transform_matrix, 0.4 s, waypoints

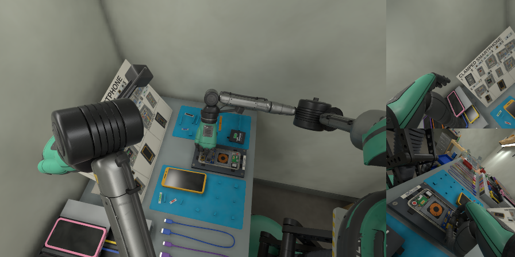R 458 -255 869, 0 0 -100, -21 98 1, 4, tips 18 33 106, 18 59 108, 6 44 64, -10 41 57, -22 42 52. L 603 40 1253, 0 0 -100, -100 0 0, 96, tips 15 12 123, 21 -106 124, 4 -106 125, -13 -107 122, -28 -104 102. Base. Camera 377 127 1617, 20 -51 -84, -94 -35 -1
right matrix: -0.978 -0.207 -0.003 0.458 -0.207 0.978 0.005 -0.255 0.002 0.005 -1.000 0.869; gripper: 0.004; thumb: 0.018 0.033 0.106; index: 0.018 0.059 0.108; middle: 0.006 0.044 0.064; ring: -0.010 0.041 0.057; little: -0.022 0.042 0.052
left matrix: 0.000 -1.000 -0.004 0.603 -1.000 0.000 0.000 0.040 0.000 0.004 -1.000 1.253; gripper: 0.096; thumb: 0.015 0.012 0.123; index: 0.021 -0.106 0.124; middle: 0.004 -0.106 0.125; ring: -0.013 -0.107 0.122; little: -0.028 -0.104 0.102
base: 0.000 0.000 0.000

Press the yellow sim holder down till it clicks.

right matrix: -0.978 -0.206 -0.003 0.466 -0.206 0.978 0.005 -0.253 0.002 0.005 -1.000 0.880; gripper: 0.005; index: 0.018 0.060 0.108; middle: 0.006 0.044 0.070; ring: -0.010 0.040 0.064; little: -0.022 0.039 0.057
